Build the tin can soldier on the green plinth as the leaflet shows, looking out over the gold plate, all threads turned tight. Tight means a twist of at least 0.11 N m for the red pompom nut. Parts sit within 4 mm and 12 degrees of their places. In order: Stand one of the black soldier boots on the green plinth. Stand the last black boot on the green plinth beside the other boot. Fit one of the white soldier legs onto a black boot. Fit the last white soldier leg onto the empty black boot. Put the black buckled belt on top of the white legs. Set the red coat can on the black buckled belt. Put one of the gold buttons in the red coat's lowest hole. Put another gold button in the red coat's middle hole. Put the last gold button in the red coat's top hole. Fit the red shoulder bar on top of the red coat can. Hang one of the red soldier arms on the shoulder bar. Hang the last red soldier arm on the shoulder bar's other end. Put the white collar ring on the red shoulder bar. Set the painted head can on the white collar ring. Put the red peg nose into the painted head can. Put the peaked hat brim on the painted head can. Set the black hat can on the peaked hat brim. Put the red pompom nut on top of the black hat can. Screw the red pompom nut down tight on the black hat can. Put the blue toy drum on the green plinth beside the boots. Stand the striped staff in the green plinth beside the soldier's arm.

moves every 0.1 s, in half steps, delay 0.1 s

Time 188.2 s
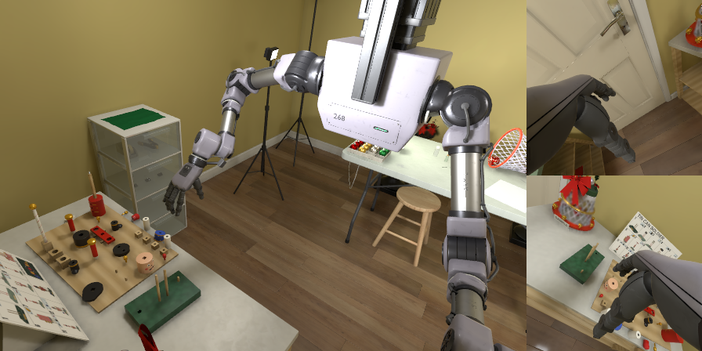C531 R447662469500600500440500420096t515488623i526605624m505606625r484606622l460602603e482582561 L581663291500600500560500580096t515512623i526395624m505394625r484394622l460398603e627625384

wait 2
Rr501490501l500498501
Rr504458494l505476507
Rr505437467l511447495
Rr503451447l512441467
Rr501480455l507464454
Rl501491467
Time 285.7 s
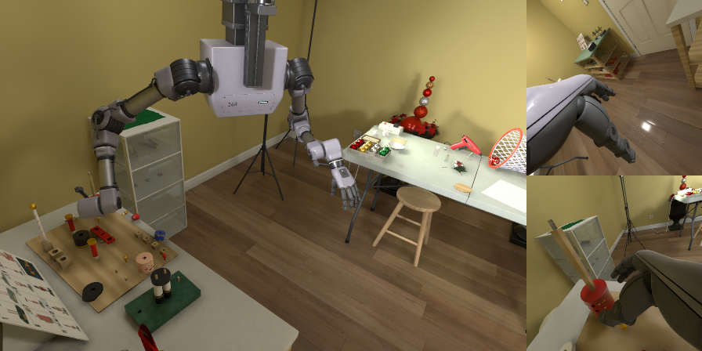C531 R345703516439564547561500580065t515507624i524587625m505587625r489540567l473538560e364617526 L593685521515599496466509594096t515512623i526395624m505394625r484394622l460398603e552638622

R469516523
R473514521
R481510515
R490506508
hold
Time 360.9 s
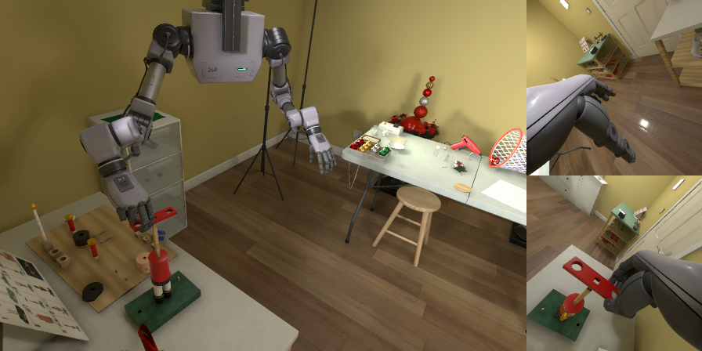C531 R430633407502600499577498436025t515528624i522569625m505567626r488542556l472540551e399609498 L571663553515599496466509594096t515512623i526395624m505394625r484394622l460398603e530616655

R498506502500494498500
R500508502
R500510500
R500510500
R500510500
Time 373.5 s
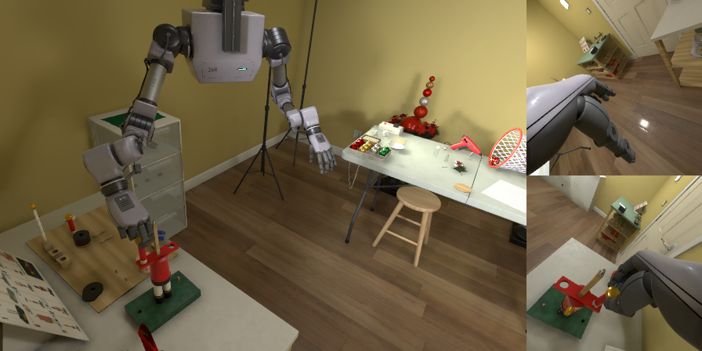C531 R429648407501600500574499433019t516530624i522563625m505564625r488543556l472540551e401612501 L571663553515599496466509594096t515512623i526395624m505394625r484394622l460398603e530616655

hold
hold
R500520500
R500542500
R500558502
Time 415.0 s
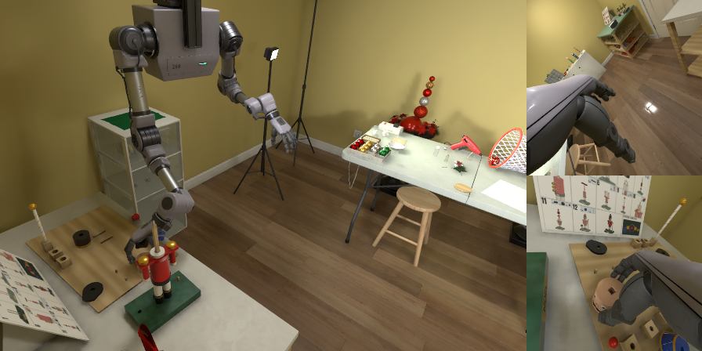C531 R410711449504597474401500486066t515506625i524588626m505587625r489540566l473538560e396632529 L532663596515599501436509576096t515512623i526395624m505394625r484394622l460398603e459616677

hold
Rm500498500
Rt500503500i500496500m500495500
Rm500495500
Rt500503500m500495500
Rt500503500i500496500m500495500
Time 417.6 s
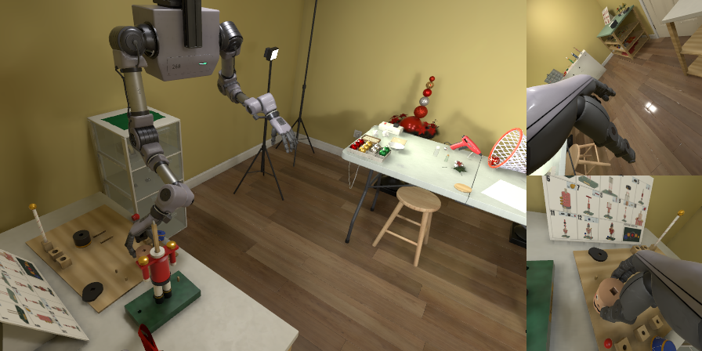C531 R411699448506597475402500479046t515513624i523574626m505574626r488542557l473539552e392634532 L532663596515599501436509576096t515512623i526395624m505394625r484394622l460398603e459616677

R506376486500452500500r500501499l500501499
R513372478500442500500
R515382474500438500500
R517392473498434500500
R519402471498432500500
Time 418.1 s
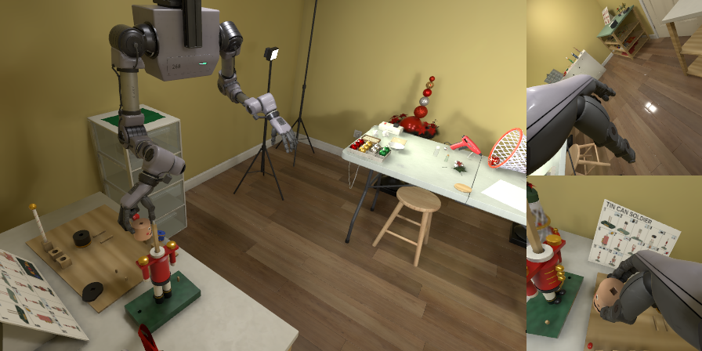C531 R414664443519597482429500429046t515513624i523574626m505574626r488543555l472540551e377634536 L532663596515599501436509576096t515512623i526395624m505394625r484394622l460398603e459616678

R521410469500430500500
R521418467500432500500
R521426467500432500500
R521432467500432500500
R523438465500432500500
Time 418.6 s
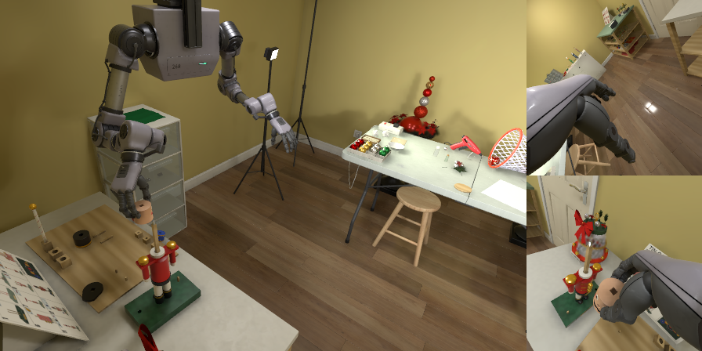C531 R420644436525597495480500402046t515513624i523574626m505574626r488543555l472540551e363629522 L532663596515599501436509576096t515512623i526395624m505394625r484394622l460398603e459616678

R525442465500434500500
R525448463500432498500
R523454463500432498500
R523458463502434498500
R525462463502434498500
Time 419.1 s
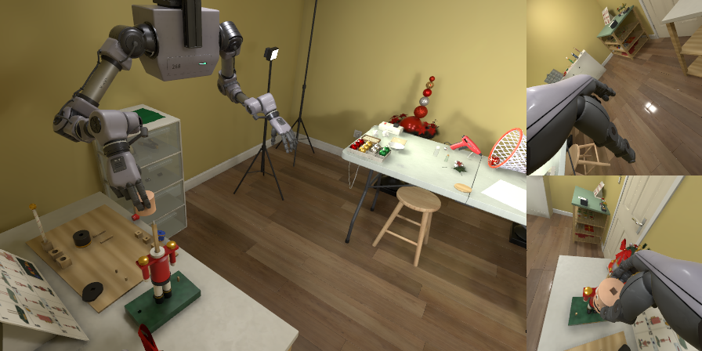C531 R426629427523597511543500410046t515513624i523574626m505574626r488543555l472540551e346610499 L532663596515599501436509576096t515512623i526395624m505394625r484394622l460398603e459616678

R523470463500436500500
R523476465500440500500
R525480465500438498500
R525488469500438498500
R523498473500442500500
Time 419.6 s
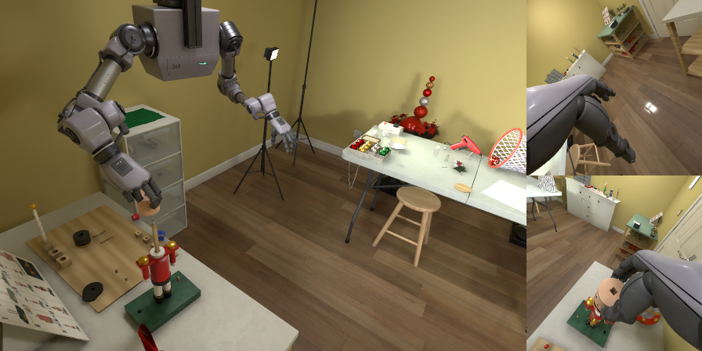C531 R433622418512597523589500455046t515513624i523574626m505574626r488543555l472540551e365602481 L532663596515599501436509576096t515512623i526395624m505394625r484394622l460398603e459616677

R519506479498452500500
R510514488498470500500
R506520494500484502500
R502516498
R500506498t504530493
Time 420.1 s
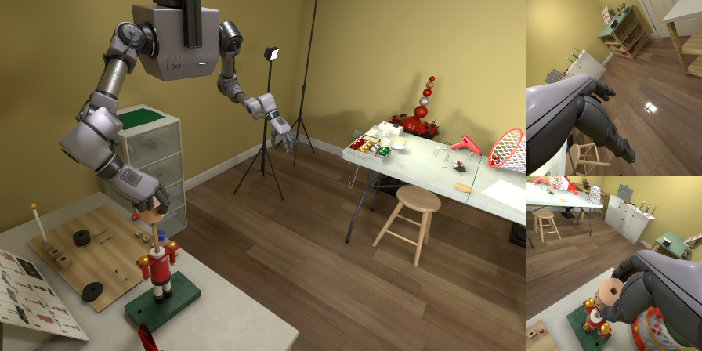C531 R436625415505596526598500480046t515513624i523574626m505574626r488543555l472540551e378599477 L532663596515599501436509576096t515512623i526395624m505394625r484394622l460398603e459616677

R498502500
hold
hold
hold
R500502498498500498500
R500506498496500496500
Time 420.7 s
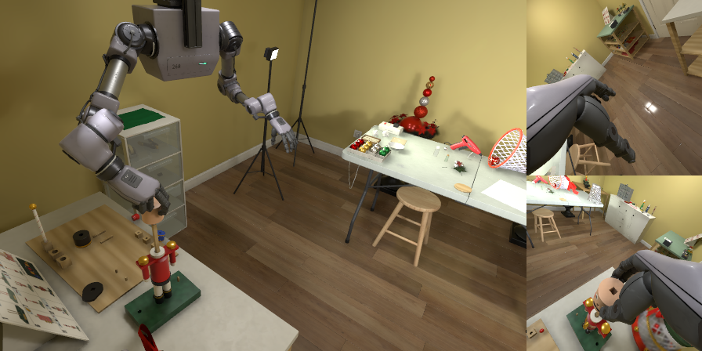C531 R436626415505597525598500479046t516513624i523575626m505574625r488543555l472540551e379599477 L532663596515599501436509576096t515512623i526395624m505394625r484394622l460398603e459616677

R498508498496500496500
R498510500
R500510500
R502510500
R500510500
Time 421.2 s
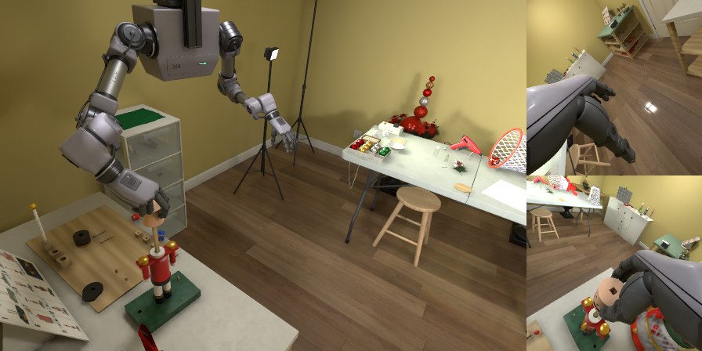C531 R436629414507597523598497479046t516513624i523575626m505574625r488543555l472540551e377600478 L532663596515599501436509576096t515512623i526395624m505394625r484394622l460398603e459616677

R500510500
R500510500t501530494
R500508500
R500510500
R500510500
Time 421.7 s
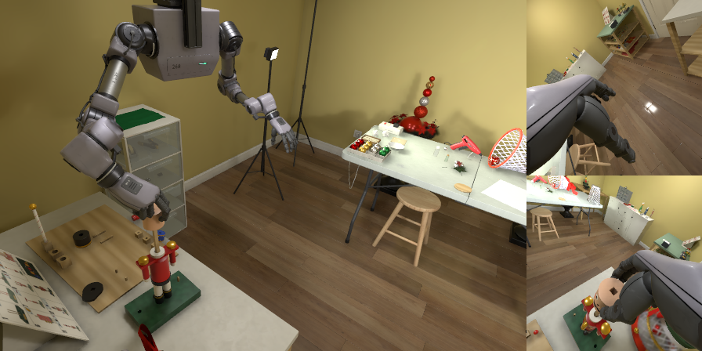C531 R436631414507597523598497479046t515513624i523574626m505574625r488543555l472540551e377601478 L532663596515599501436509576096t515512623i526395624m505394625r484394622l460398603e459616677

R500508500
hold
hold
hold
R500518500
R500540500
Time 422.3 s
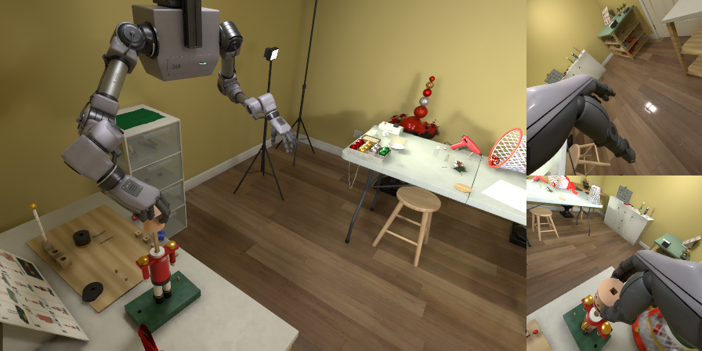C531 R436633414507597523598497479046t515513624i523574626m505574625r488543555l472540551e378602479 L532663596515599501436509576096t515512623i526395624m505394625r484394622l460398603e459616677

R500558500
R500566500
R500568500
R500566500
R502546500
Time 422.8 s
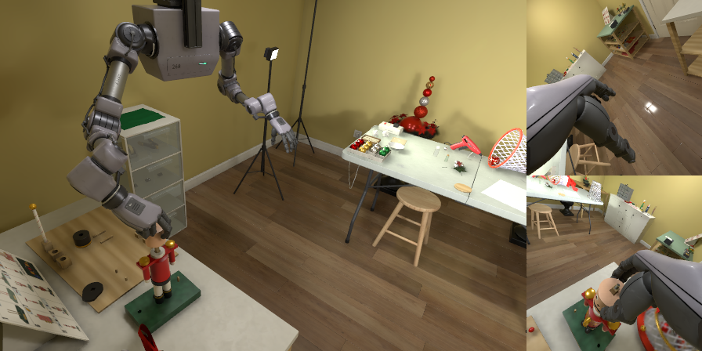C531 R436648414507597524598498479046t515513624i523574626m505574625r488543555l472540551e380604481 L532663596515599501436509576096t515512623i526395624m505394625r484394622l460398603e459616677

R500532500t504531493m500484494
R500514498
hold
hold
hold
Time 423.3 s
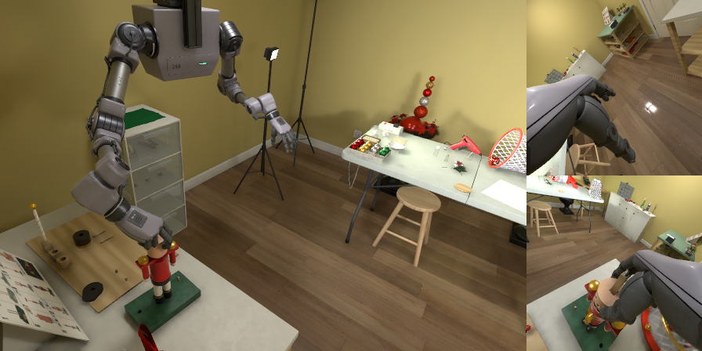C531 R436655414507597523598497479046t516513624i523574626m505574625r488543555l472540551e383605481 L532663596515599501436509576096t515512623i526395624m505394625r484394622l460398603e459616677

Rt501516498i499492499m500492498
Rt499500500i500499500m500499500
Rt500499500i500501500m500501500
hold
Rt500501500i500501500m500501500
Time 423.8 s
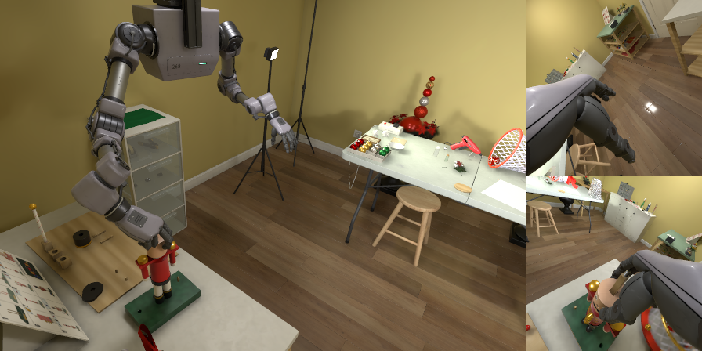C531 R436655414507597523598497479051t516510624i523576626m505576625r488543555l472540551e383605481 L532663596515599501436509576096t515512623i526395624m505394625r484394622l460398603e459616677

Rt500499500i500501500m500501500
Rt500496500i501505500m500505500r500500501
Rt500494500i501510500m500509500r500498505l500499504
Ri501509500m500510500r500497506l501498505
Rt499499500m500506500r500498507l501498506
Rt499501500r500499505l500499504
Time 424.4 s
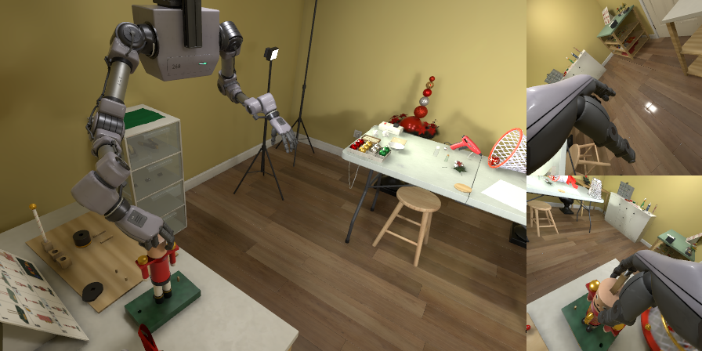C531 R436655414507597523598497479065t516505624i524585626m505584625r488541560l473538554e383605481 L532663596515599501436509576096t515512623i526395624m505394625r484394622l460398603e459616677

Rr500500504l500500503
R500494496t500501500
R498480488t500501500
R495466480
R495460476
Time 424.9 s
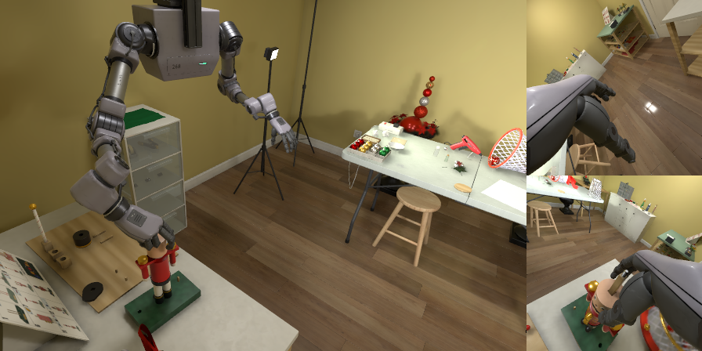C531 R436653413507597523598497479065t515506624i524587626m505587625r489540566l473538559e383604481 L532663596515599501436509576096t515512623i526395624m505394625r484394622l460398603e459616677

R497470482
R498484490
hold
hold
hold
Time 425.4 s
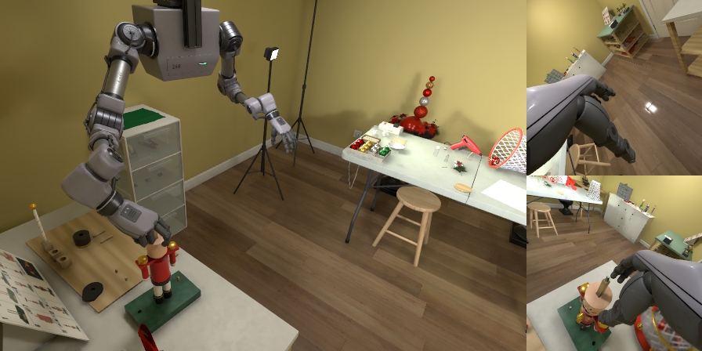C531 R435647409507597523598497479065t515506624i524587626m505587625r489540566l473538559e384600477 L532663596515599501436509576096t515512623i526395624m505394625r484394622l460398603e459616677

Ri500501500m500499500
Rt500496500i501506500m500488496
Rt500489500i501512500m500466479
Rt500484499i501514499m500462462
Rt500486498i501511498m500474460
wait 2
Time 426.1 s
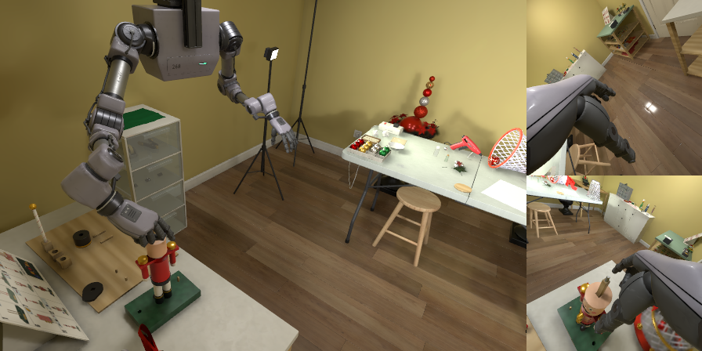C531 R435647409507597523598497479068t515491624i526602625m505546588r489540566l473538559e384600477 L532663596515599501436509576096t515512623i526395624m505394625r484394622l460398603e459616677

Ri500501500m500499494
Rm500500496
hold
hold
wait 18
R500484502498500500500t500509502i499492502
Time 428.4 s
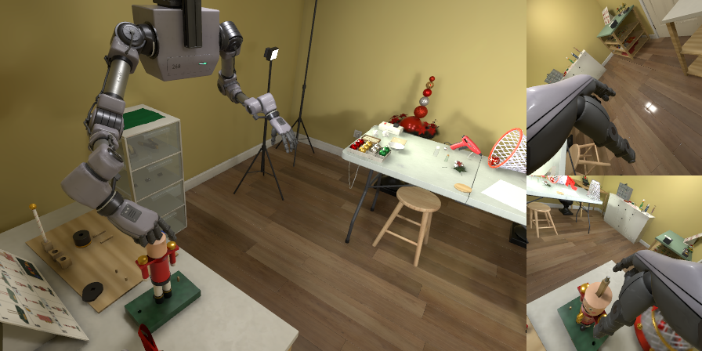C531 R435647409507597523598497479071t515488623i526605624m505543575r489540566l473538559e384600477 L532663596515599501436509576096t515512623i526395624m505394625r484394622l460398603e459616677

R500464504496498500500t500513502i499489502
R496444508492496500500t500514501i499487501
R495432516488494498500t500512500i499490499
R491442528484492497500t500510500i499491499
R489460540482490495500t500510500i499491500
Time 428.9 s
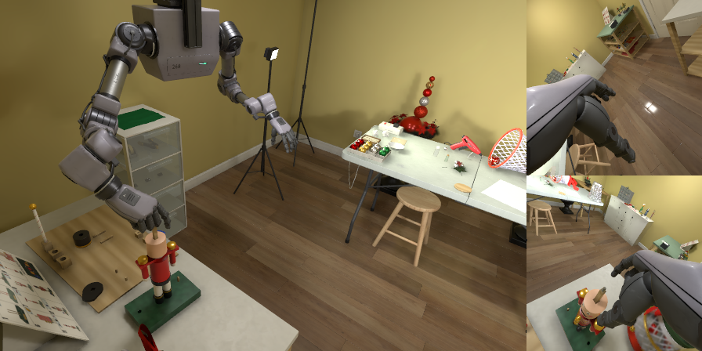C531 R434634412508599515598495483045t515505624i524588626m505543575r489540566l473538559e374602480 L532663596515599501436509576096t515512623i526395624m505394625r484394622l460398603e459616677

R486488554480488495500t500511500i499491500
R486512562476488495500t500511500i499490500
R484538567474486495500t500508500i499490500
R482556571474486493500t500507500i499489500
R481572573476486493500t500507500i499495500
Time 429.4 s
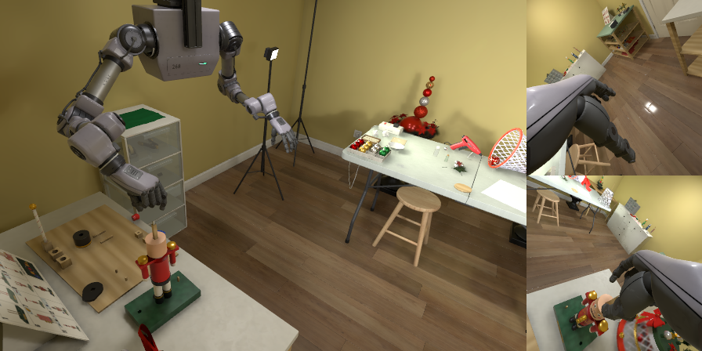C531 R430636427510599494599489496023t515520625i523573626m505543575r489540566l473538559e349606492 L532663596515599501436509576096t515512623i526395624m505394625r484394622l460398603e459616678

R482582571476486495500t500503500i500496500
R482588565478488495500i500499500
R482594563478488495500t500506498i499492498m500500499
R484596559480490495500t500501500i500499500
R486598556482490495500t501504499i500496499
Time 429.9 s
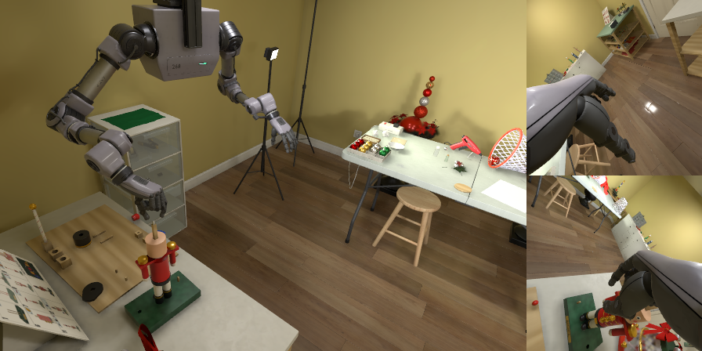C531 R426657443516596475599486510014t515526624i522566625m505543575r489540566l473538559e337610507 L532663596515599501436509576096t515512623i526395624m505394625r484394622l460398603e459616677

R486602552482490497500t501510498i499491498m500500497r500500498l500500498
R488600548482492497500t500499501i500502501m500500501r500500501l500500501
R491600542484492497500m500500501r500500501l500500501
R491600538486492498500
R493586530488494498500
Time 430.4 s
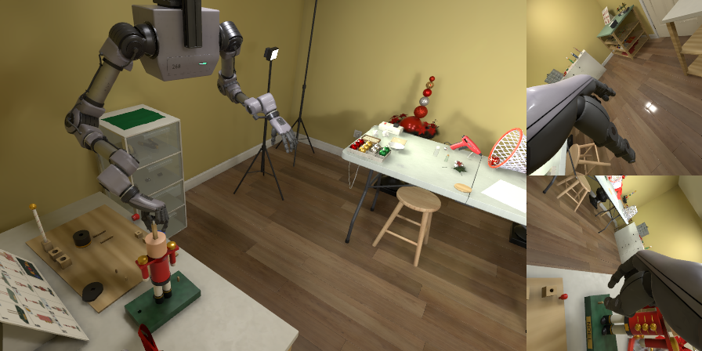C531 R423687457522589461597485521012t515528625i522565626m505543574r489540566l473538560e341622529 L532663596515599501436509576096t515512623i526395624m505394625r484394622l460398603e459616677

R495574522490496500500t500499500
R500552510
R502536502
R500516496
R500506498
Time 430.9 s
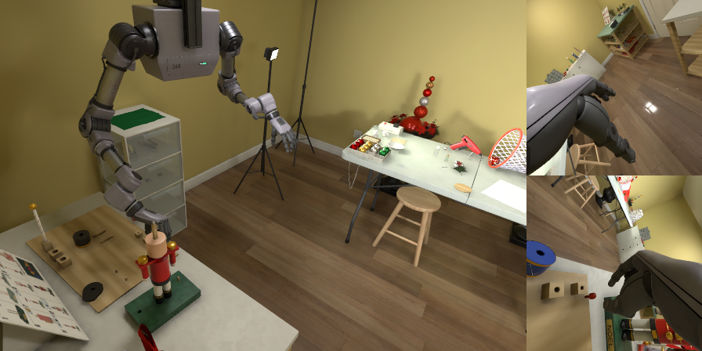C531 R422702460524586456596486524013t515526625i522566626m505543574r489540566l473538560e347626533 L532663596515599501436509576096t515512623i526395624m505394625r484394622l460398603e459616677

hold
hold
hold
R504512498500498498500
R508526496
R510536494
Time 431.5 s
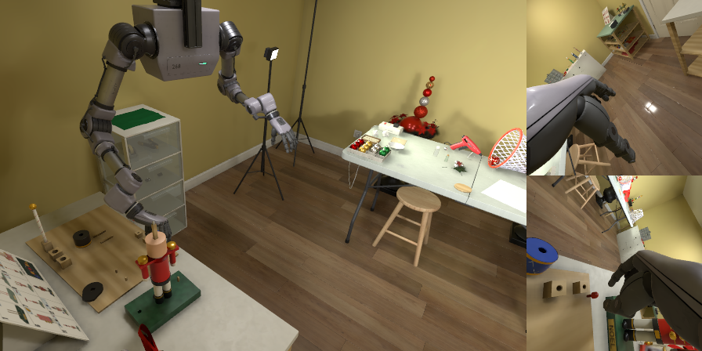C531 R423704460525586456596486525013t515526625i522566626m505543574r489540566l473538560e348626532 L532663596515599501436509576096t515512623i526395624m505394625r484394622l460398603e459616677

R508540494
R506536494
R504526496
R502512498
hold
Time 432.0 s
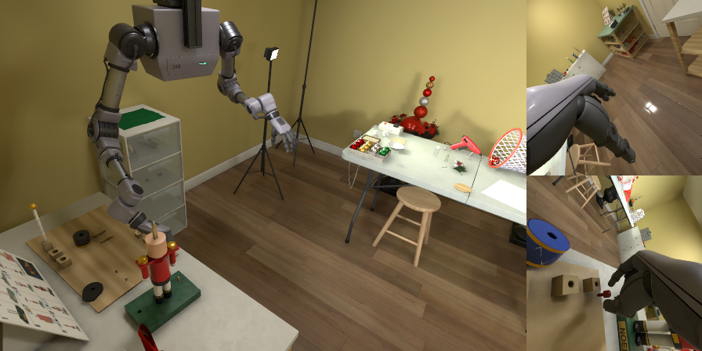C531 R425713459525586456596485525013t515526625i522566626m505543574r489540566l473538560e356629529 L532663596515599501436509576096t515512623i526395624m505394625r484394622l460398603e459616677

R500500498
Rt500503500i500497500
R500500500t500506500i499494500
Rt500506500i499494500
Rt500506500i499493500
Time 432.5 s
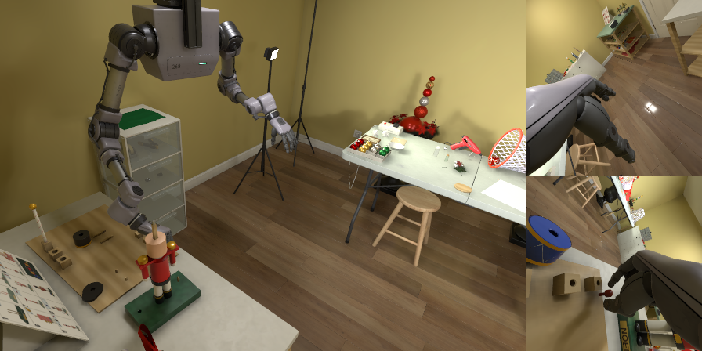C531 R425713459525586456596485525009t515529625i522563626m505543574r489540566l473538560e356629529 L532663596515599501436509576096t515512623i526395624m505394625r484394622l460398603e459616677

Rt500505500i499493500
Rt500505499i499493499
Ri500495498
Rt501509497i499492496m500500497r500500497l500500498
Rt502510497i499491496
